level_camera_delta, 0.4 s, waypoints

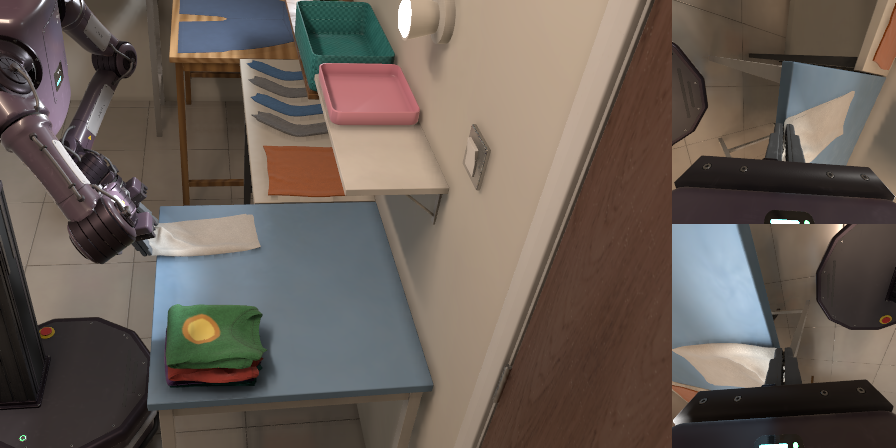R -358 1182 1297, 27 92 29, -95 30 -5, 2. L -368 1186 1410, 65 76 3, 75 -64 15, 4. Base. Camera 1203, 6 63 77, 100 -9 0

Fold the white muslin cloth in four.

R500500500500500500501 L501499500500500500497 B500500500
